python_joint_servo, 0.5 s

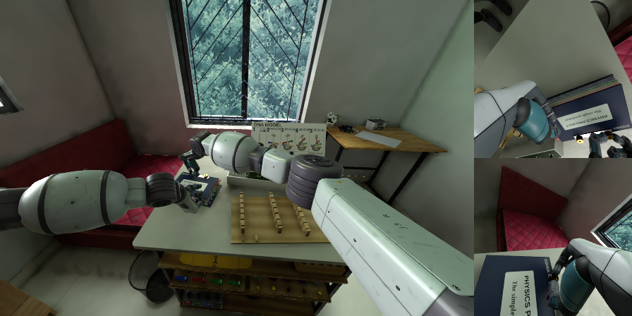R joints 110 2 -86 56 68 -51 18, 914 234 55, 0 -1 -100, 76 65 0, 4, tips 24 41 133, 27 76 134, 9 54 90. L joints 112 57 -99 119 -134 47 73, 764 167 77, 94 -25 -25, 30 19 94, 0, tips 22 -43 153, 24 -73 155, 9 -54 93. Torso joints 380. Base. Head 0 32. Camera 241 0 572, 85 0 -53, 0 -100 0
right.servo_j([1.919, 0.033, -1.507, 0.978, 1.183, -0.891, 0.314])
right.gripper.move(0.004)
right.move_thumb(0.024, 0.041, 0.133)
right.move_index(0.027, 0.076, 0.134)
right.move_middle(0.009, 0.054, 0.090)
left.servo_j([1.951, 0.994, -1.734, 2.077, -2.331, 0.824, 1.271])
left.gripper.move(0.000)
left.move_thumb(0.022, -0.043, 0.153)
left.move_index(0.024, -0.073, 0.155)
left.move_middle(0.009, -0.054, 0.093)
torso.move(0.380)
base.move(0.000, 0.000, 0.000)
head.move(-0.001, 0.559)

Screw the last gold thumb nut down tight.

right.servo_j([1.933, -0.058, -1.556, 0.992, 0.802, -1.226, 1.210])
right.gripper.move(0.000)
right.move_thumb(0.027, 0.058, 0.125)
right.move_index(0.030, 0.061, 0.128)
right.move_middle(0.009, 0.054, 0.082)
left.servo_j([1.940, 0.993, -1.737, 2.071, -2.347, 0.816, 1.277])
left.gripper.move(0.008)
left.move_index(0.022, -0.089, 0.157)
left.move_middle(0.008, -0.054, 0.093)
head.move(-0.002, 0.562)
